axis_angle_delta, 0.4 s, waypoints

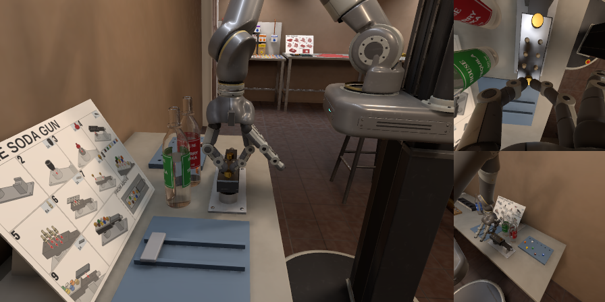R 406 198 127, 0 0 -100, -98 -20 0, 3, tips 0 -15 175, 30 119 162, 0 11 176, -30 123 159. Base. Camera 298 879 451, 15 -91 -39, -98 -17 2

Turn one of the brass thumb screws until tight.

position: 0.1 0.1 -0.3; rotation: 0.00 0.00 -1.00 50.4; gripper: 1.0; thumb: 0.0 -0.1 0.1; index: 0.0 0.6 -0.5; middle: 0.0 0.6 0.3; ring: 0.0 0.3 -0.2
base: 0.0 0.0 0.0
